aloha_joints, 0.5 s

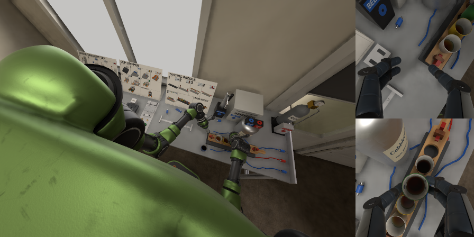R joints -10 -7 96 11 -43 128, 531 -176 124, 33 -29 -90, -67 -74 0, 40, tips 0 -29 145, 12 29 146, -12 28 146. L joints -7 4 84 46 -94 46, 511 52 126, 32 -30 -90, -67 -74 0, 57, tips 0 37 145, 12 -36 146, -12 -37 147. Torso joints 785. Base. Camera 85 36 990, 37 26 -89, 57 -82 0
[-0.125, 0.077, 1.462, 0.807, -1.643, 0.806, 0.45, 0.000, 0.037, 0.145, 0.012, -0.036, 0.146, -0.012, -0.037, 0.147, -0.175, -0.122, 1.671, 0.190, -0.751, 2.230, 0.32, 0.000, -0.029, 0.145, 0.012, 0.029, 0.146, -0.012, 0.028, 0.146, 0.785, 0.000, 0.000, 0.000]

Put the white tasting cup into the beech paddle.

[-0.125, 0.077, 1.462, 0.807, -1.643, 0.806, 0.45, 0.000, 0.037, 0.145, 0.012, -0.036, 0.146, -0.012, -0.037, 0.147, -0.170, -0.098, 1.522, 0.227, -0.628, 2.183, 0.20, 0.000, -0.019, 0.143, 0.012, 0.022, 0.145, -0.012, 0.021, 0.145, 0.785, 0.000, 0.000, 0.000]
